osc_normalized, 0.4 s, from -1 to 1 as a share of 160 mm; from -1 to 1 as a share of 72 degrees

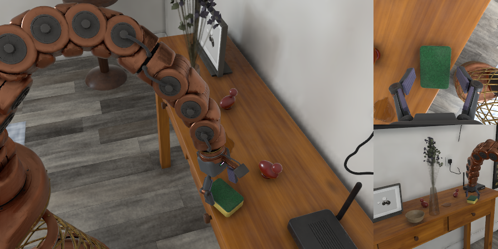R 343 -530 43, -4 -29 -96, -96 28 -5, 84. Camera -174 -691 793, 64 34 -69, 47 -88 1

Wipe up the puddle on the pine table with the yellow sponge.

[-0.011, -0.020, -0.112, 0.000, 0.000, 0.000, -0.75]
